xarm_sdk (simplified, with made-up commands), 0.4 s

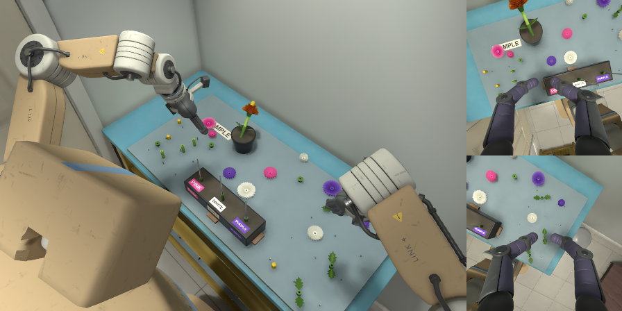R 459 -224 246, 32 12 -94, 35 -94 0, 21, tips 0 -19 146, 0 18 147. L 458 217 245, 32 -12 -94, -34 -94 0, 19, tips 0 18 146, 0 -18 147. Base. Camera 26 -281 917, 47 42 -78, 63 -78 -4
right.set_servo_cartesian([458.8, -224.4, 245.5, -179.9, -20.2, 20.3])
right.set_gripper_position(139)
right.move_thumb(0.0, -19.1, 146.4)
right.move_index(0.0, 18.2, 146.6)
left.set_servo_cartesian([457.8, 217.2, 245.1, 179.9, -19.9, -19.7])
left.set_gripper_position(128)
left.move_thumb(0.0, 18.1, 145.9)
left.move_index(0.0, -17.5, 146.8)
base.move(0.0, 0.0, 0.0)

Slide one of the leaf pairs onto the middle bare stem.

right.set_servo_cartesian([453.5, -227.6, 214.8, -179.9, -21.9, 20.7])
right.set_gripper_position(143)
right.move_index(0.0, 18.1, 146.4)
left.set_servo_cartesian([461.0, 237.4, 224.2, 180.0, -19.8, -19.2])
left.set_gripper_position(130)
left.move_index(0.0, -17.9, 146.9)
base.move(0.1, 0.0, 0.0)
